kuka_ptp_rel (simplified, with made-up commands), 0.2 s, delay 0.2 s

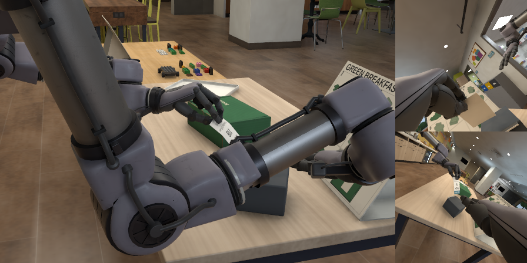R joints 13 -5 97 42 -91 -62, 490 -89 955, 4 22 -97, 31 92 22, 29, tips 56 104 74, 30 143 97, 5 154 102, -20 144 98, -44 120 88. L joints -11 39 93 144 -37 -107, 475 289 987, 65 -50 -58, -46 35 -82, 0, tips 15 -40 124, 21 -51 126, 5 -52 124, -12 -43 56, -28 -40 51. Torso joints 591. Base. Camera 21 -637 1345, 38 86 -35, 92 -40 1

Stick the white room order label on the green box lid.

R: PTP_REL {A1 -0.08, A2 0.07, A3 0.09, A4 0.05, A5 -0.03, A6 0.02}
R: GRIP(29.1)
L: PTP_REL {A1 -0.08, A2 -0.05, A3 0.07, A4 -0.01, A5 0.03, A6 -0.02}
SET_base({forward 15.2, left 3.7, turn_left 2.61})
